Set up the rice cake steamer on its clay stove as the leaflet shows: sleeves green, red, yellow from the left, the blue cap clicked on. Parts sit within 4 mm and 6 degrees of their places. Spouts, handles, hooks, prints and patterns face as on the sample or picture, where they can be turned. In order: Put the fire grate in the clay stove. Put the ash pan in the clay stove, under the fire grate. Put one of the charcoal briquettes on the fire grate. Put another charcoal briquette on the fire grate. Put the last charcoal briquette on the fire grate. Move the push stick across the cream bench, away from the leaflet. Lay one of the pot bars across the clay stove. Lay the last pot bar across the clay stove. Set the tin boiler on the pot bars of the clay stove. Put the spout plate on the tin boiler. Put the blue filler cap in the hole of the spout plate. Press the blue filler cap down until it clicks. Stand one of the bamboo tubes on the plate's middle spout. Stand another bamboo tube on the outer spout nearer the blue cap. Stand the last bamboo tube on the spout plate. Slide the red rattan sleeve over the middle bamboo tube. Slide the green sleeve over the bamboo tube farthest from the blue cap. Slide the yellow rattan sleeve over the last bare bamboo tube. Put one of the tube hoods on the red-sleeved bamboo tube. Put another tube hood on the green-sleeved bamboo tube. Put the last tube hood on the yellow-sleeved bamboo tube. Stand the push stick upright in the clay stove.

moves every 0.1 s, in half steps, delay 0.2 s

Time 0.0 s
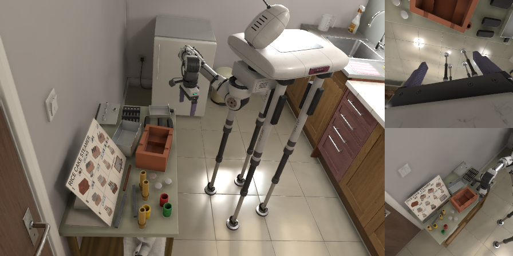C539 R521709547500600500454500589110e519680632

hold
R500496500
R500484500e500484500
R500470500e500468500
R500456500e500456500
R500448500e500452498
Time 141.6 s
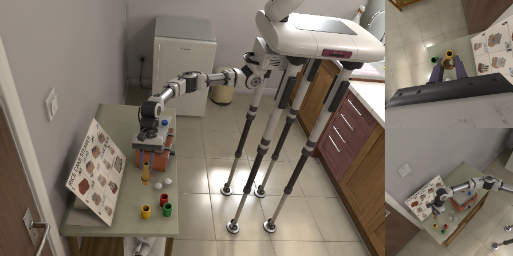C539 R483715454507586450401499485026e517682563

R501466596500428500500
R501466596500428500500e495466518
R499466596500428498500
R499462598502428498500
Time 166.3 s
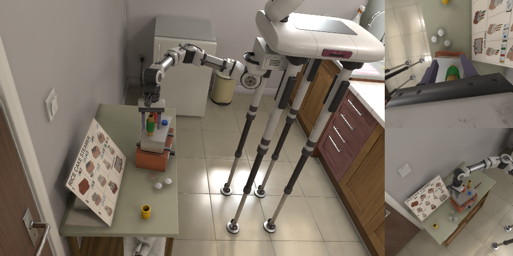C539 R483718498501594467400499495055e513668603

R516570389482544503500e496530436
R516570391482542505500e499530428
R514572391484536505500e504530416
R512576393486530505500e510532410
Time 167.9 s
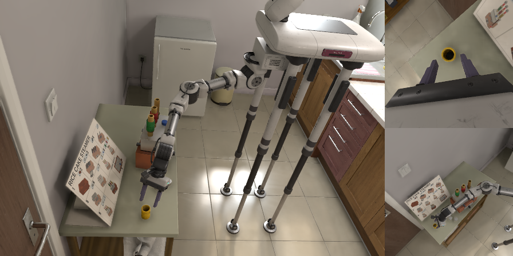C539 R487762443480586454408500540055e521692555

R493532483
R491536479
R491534481
R495526486498502502480
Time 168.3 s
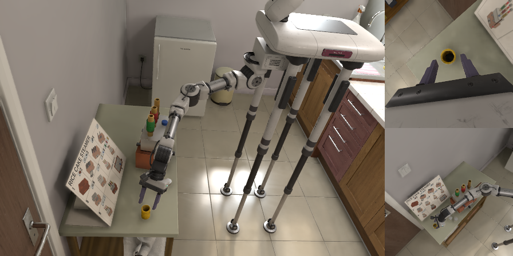C539 R486766440480586454408500540055e524696551

R497514492
R498504498500500500500
hold
hold
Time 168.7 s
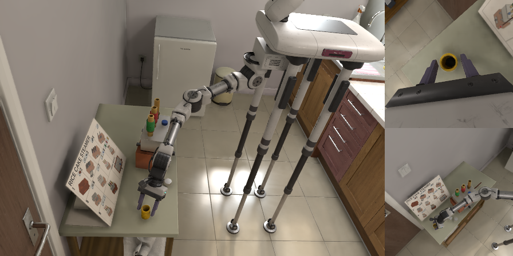C539 R485771438479586453409500541055e527699548

hold
R500498500
R500488500
R502470502
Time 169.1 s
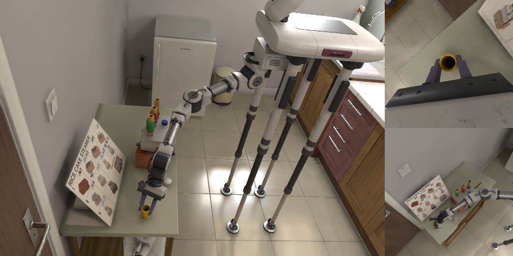C539 R485771438480586454408500540037e527699548

R505444510e478462523
R508422523e469446542
R519408543502500500500e461434563
R530404564504502498500e458426579
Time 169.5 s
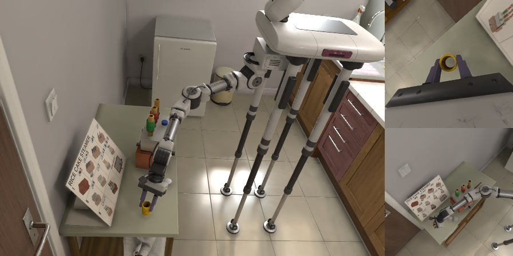C539 R486761440479586453408500540037e523692552

R540410583504502496500
R545422595506500496500
R547430602506500496500e477436601
R551440606508500497500e485438597
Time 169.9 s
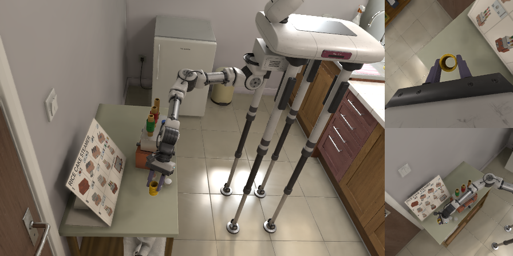C539 R494742456480587456409500541037e515678570

R550446610508502495500e491444596
R550450612508502495500e497452596
R544448613508502495500e505452599
R538444613508500497500e513450599
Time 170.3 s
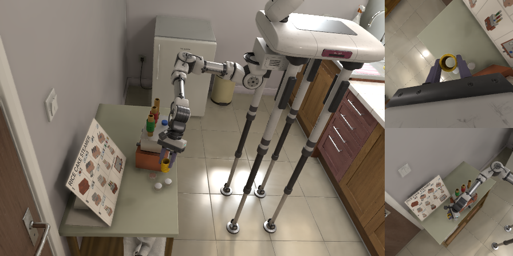C539 R504731478481590461409499542037e513666590

R528440614508500495500e519454602
R520438616508502495500e525460604
R506436615508502495500e533462607
R492434612506502496500
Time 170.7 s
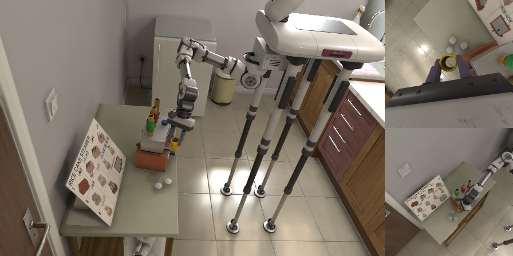C539 R510719501483592466410499543037e517657611

R475430606506502496500
R459430601508502497500e538484581
R439430592508500495500e534486563
R426432585506500496500e529490548
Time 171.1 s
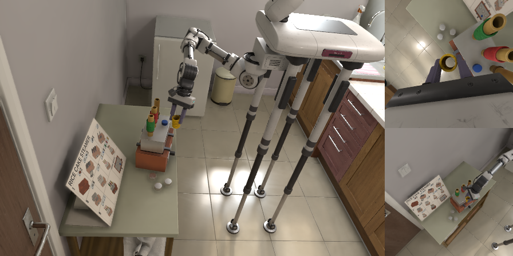C539 R505704526485595471410499544037e525652631

R418436580504500496500e523496540
R418444577e518498529
R427462565
R442484554502502500500
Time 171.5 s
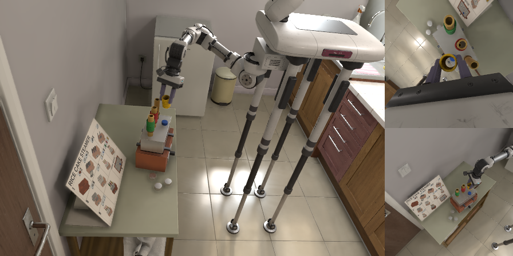C539 R489691542487595473410500544037e530651639

R466506532
R485520515
R496516504
hold
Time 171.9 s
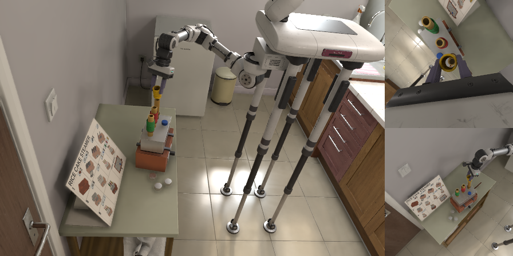C539 R483692548487596474410500544037e531653642

R500500500
hold
R500502500
R498506498
R498510498
R500512500
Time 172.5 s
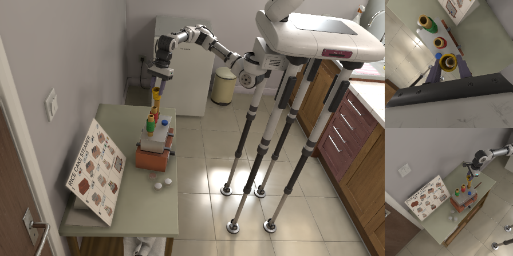C539 R483693548487596474410500544037e531654642

R502512502
R504510506
R503506508
R504504506496500502500
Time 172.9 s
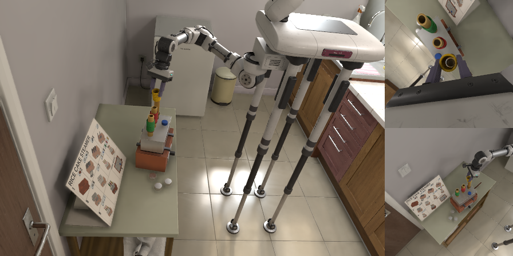C539 R483695548487596474410500544037e531655643

R502504504492500505500e511508519
R502506504485498507500
R502506504479498511500
R502508504475498510500
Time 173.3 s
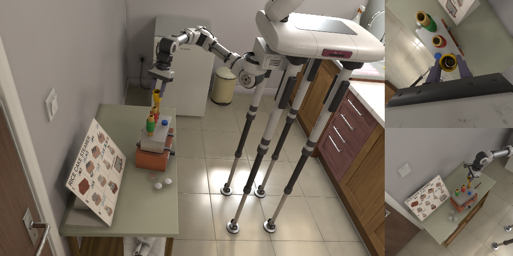C539 R483696549485594471410499544037e533657647

R502508504475498512500
R502504502483498507500
R502502502
R500500500e504494502
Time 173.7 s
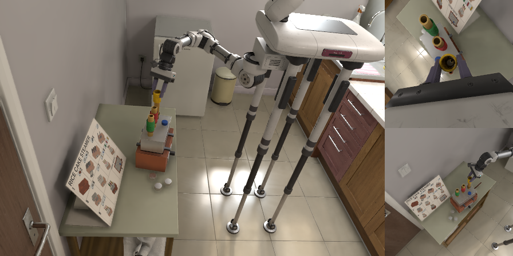C539 R484698550478587455410499543037e537666655

R500500500500500500500
R500500500
R500502500
R500512500
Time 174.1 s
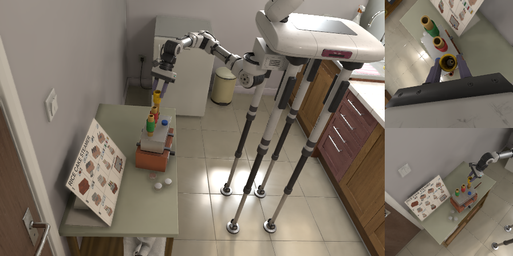C539 R484698550478586454410500543037e538665656

R500524500
R500534500
R500540500
R500544500
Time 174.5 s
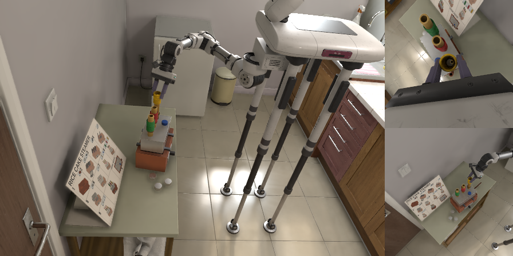C539 R484702550478586454410500543037e538668656

R500546500e502518506
R500544500e500514502
R500536500e500514502
R500526500e500512502
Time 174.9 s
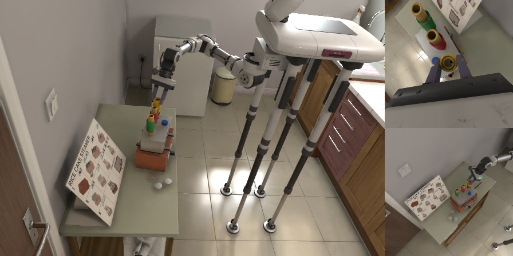C539 R483711550478586454410500543036e538672657

R500516500
R500508500
R500508500500500500509
hold
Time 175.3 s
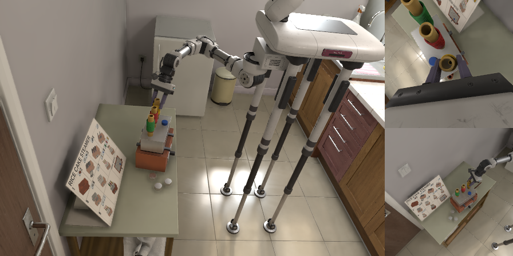C539 R484714550478586454410499543036e538673657

hold
R500504500
hold
hold
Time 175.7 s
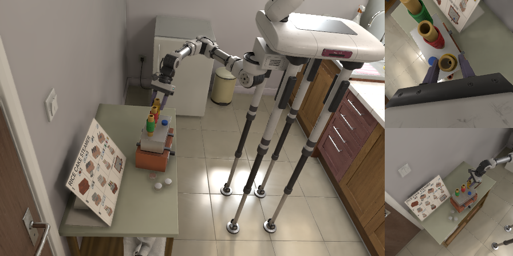C539 R483716550478586454410500543045e538674657

hold
R502488506
R507472515
R516450525
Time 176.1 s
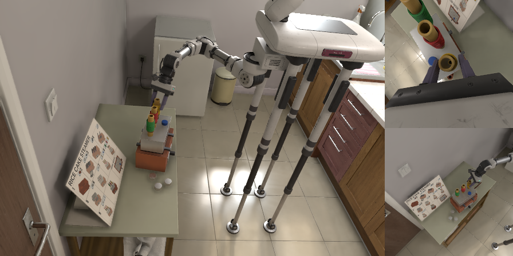C539 R484715551478586454410500543045e538674658

R524436532
R538432527502498500500e531464522
R553442512502498498507e527460516
R566472481504498498500
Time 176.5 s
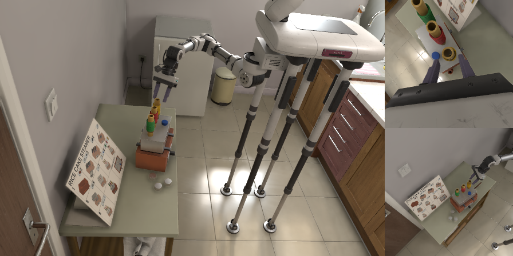C539 R489703556478586454410499543045e543669662

R572506451506496496500
R577536427508494495500
R580554417513492493500e450470442
R578564413515490493500e439468422
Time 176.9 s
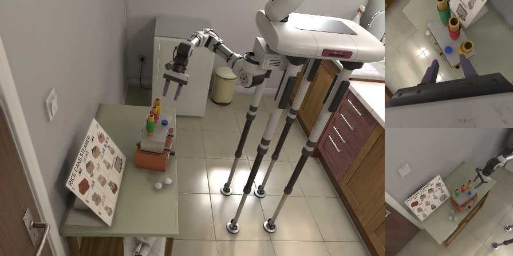C539 R503702548481589458409499540052e541663658

R572568413517488493500e432476405
R564574410519488493500e428486385
R552576409521488493500e431490371
R537578404521488493500
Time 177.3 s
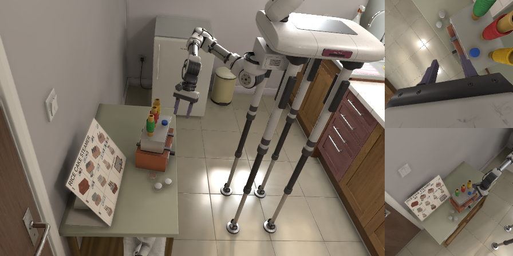C539 R519719528489594469405499532052e528658639

R521578403521488493500
R503582404521486493500
R486584407522486496500e468540357
R472588412520488495500e481542364
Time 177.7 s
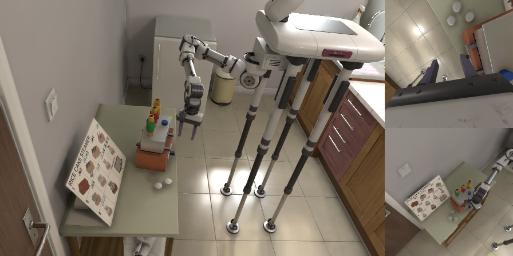C539 R522733510495598481403500525052e516662610

R462592419518488497500
R451598430516490497500
R448602440512492499500
R451598456508496499500e507564430
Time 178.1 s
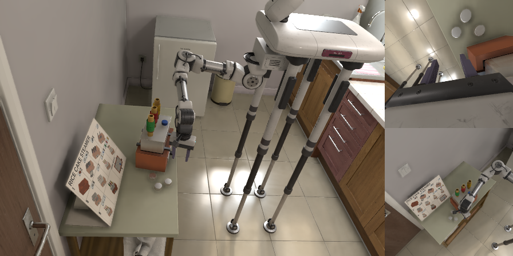C539 R515752493499600495401500516052e513673584

R460588471504498500500e507548450
R471564486
R484544497
R492518499
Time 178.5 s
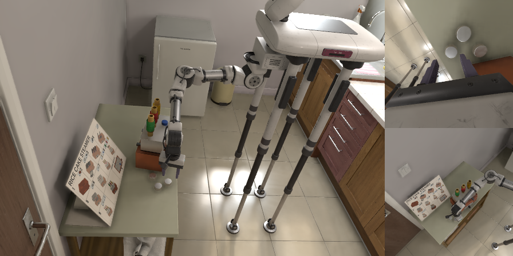C539 R507770486500600500401500514052e515684572

hold
hold
hold
R498510500500498500500
R498520500
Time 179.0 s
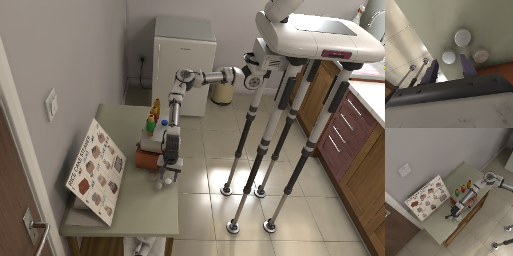C539 R506772486500600499401500514052e515685572

R498526500
R500524500
R500518500
R500514500500500500479
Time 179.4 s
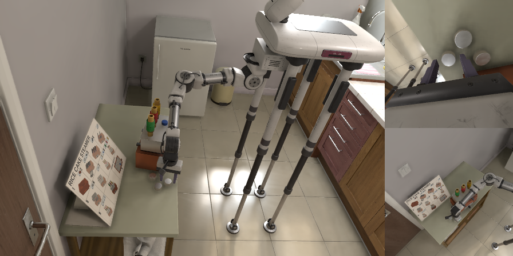C539 R506776486500600499401500514052e515688572

hold
R500504500
hold
hold
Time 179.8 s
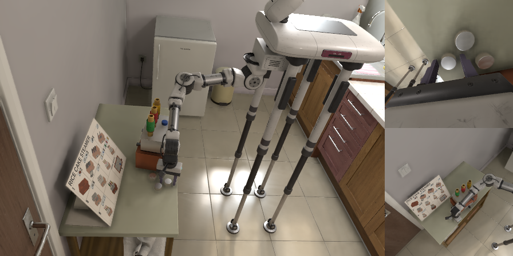C539 R506778486500600499401500513035e515690571

hold
R500498500
R502488500500500500497
R506470504
R517444513e493460516
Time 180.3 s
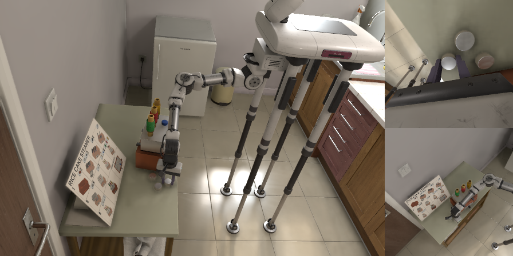C539 R506777486500600499401500514034e515689572

R530422524502498498500e490444529
R541404539506496498500e493430540
R544394553508494499500e495426546
R542392561510492499500e498426552
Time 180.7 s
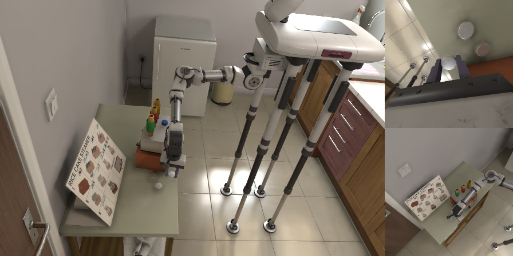C539 R512763491500600501401500512034e514679577

R532384564510490499500e502424552
R517386567512490499500e506430551
R497384568514490499500e510432551
R473386564514490499500e513440547
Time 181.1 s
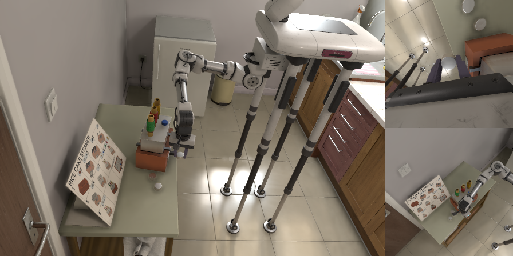C539 R518737506500600508400499505034e514664588

R456390561512490499500e515446541
R438394556512492499500e517450537
R426400553512492499500e516456527
R416406550510492499500e515462519
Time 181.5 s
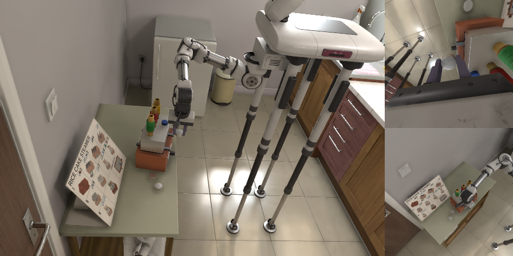C539 R511717517499599516400499499034e517652597

R412412548508494501500e513468515
R415422546506496500500e511476511
R423436545504496500500e509480509
R437470540504498500500
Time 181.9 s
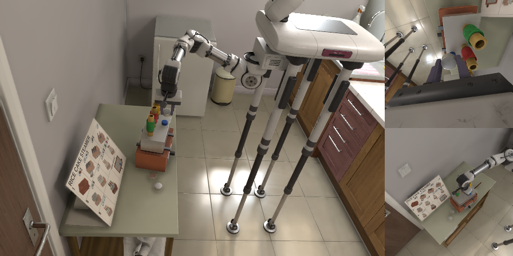C539 R494699527499598521400500495034e520645601

R454502531
R473526516502500502500
R486530505
R494520502
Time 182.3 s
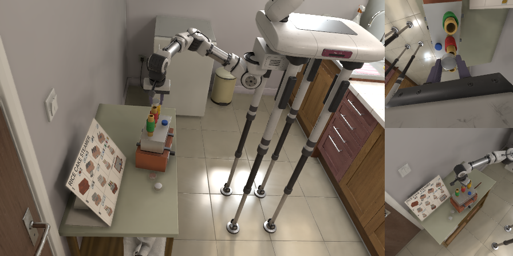C539 R483698533499597523400500493034e520646603

hold
hold
hold
R502504498
R502510500
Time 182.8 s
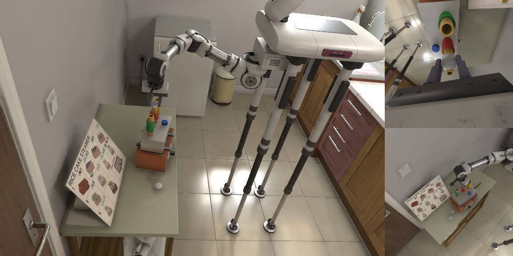C539 R483700533498597523400500494034e519647603

R502512500
R500512502
R500508506
R499506510
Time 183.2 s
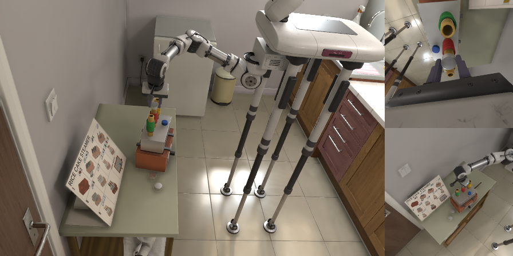C539 R483702534498597523400500494034e519648603

R499504508496500500500
R500506502490500499500
R500506498482500497500e502506530
R500508498476500496500
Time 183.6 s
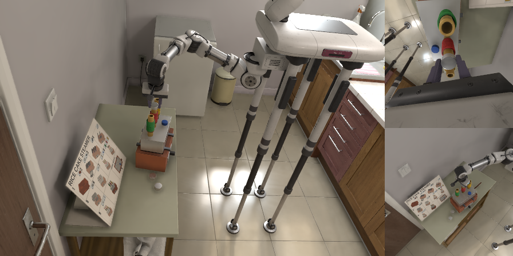C539 R483703535498598520400500494034e519649606

R500510498472498498500
R500512500474498498500
R500510500482500499500
R500508500
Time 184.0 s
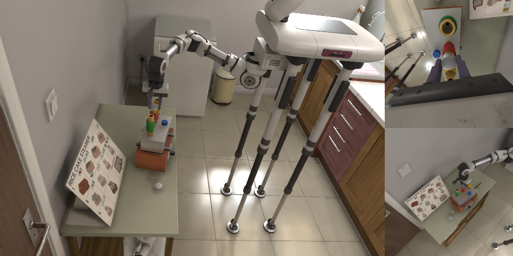C539 R483705535500600502400500493034e519653616

R500506500
hold
hold
hold
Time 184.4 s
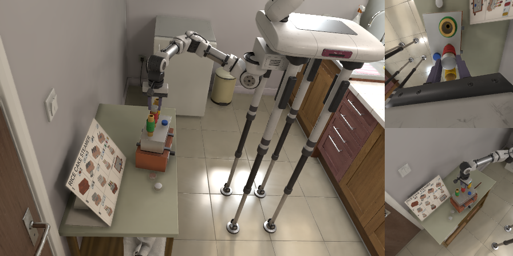C539 R483706535500600499400500493034e519654618

R500500500500500500508
hold
hold
hold
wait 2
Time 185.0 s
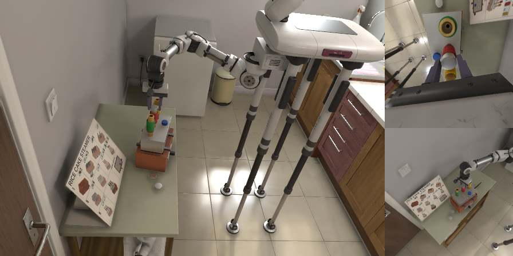C539 R483706535500600499400500493042e519654618

R500492500
R500480500
R504462498e506476494
R512444495e511468493
R525446482502498500500e507468480
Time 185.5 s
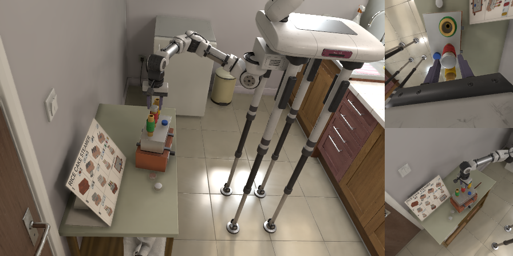C539 R483704535500600499400500493042e520652617

R541468461504498500500e502478470
R558504442508494501510e495488456
R575538431510492501500e488502441
R583560428514488501500e487506429
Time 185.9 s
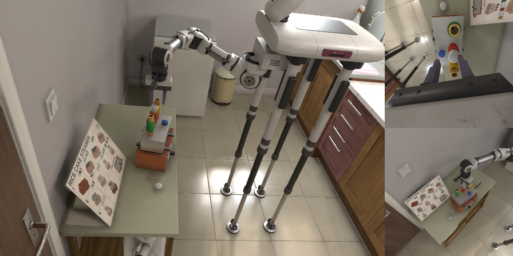C539 R491696527500600502400500491042e520647611

R581570427518486503500e488510413
R573576427522484504500e489518397
R563582424524482506500e494526383
R546586421524480506500e501534374
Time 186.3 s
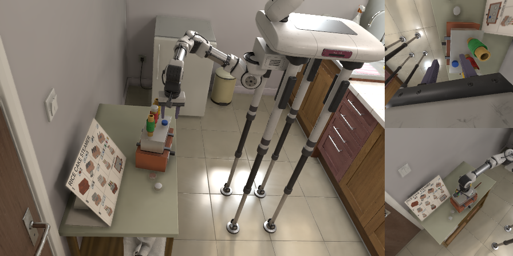C539 R507709512497599514402500482052e518649594

R524590417524480506500e509546366
R500594420524480508500e517556369
R475600424523480510500e525566377
R454602435521482510500e530574390
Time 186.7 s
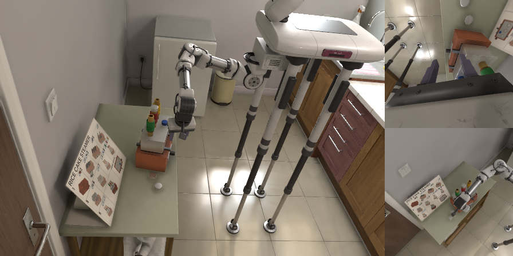C539 R513725498491595529405500470052e519658567

R439604450519484509500e533578406
R428606469515486509500e531576426
R421608488510488507500e524576450
R427602507506492504500e514568473
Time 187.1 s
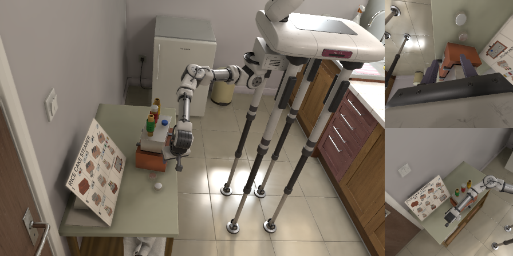C539 R504746486482589541409501459052e526674547

R442590524
R462570529
R476548526
R489528515
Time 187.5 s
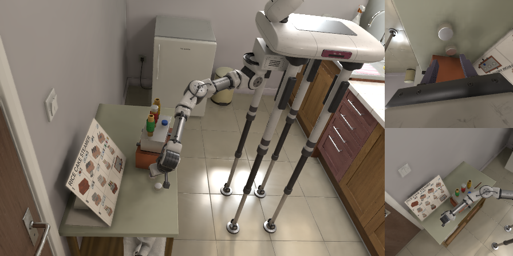C539 R491766487478587544411500455052e527686544

R496512506
hold
hold
R498508506
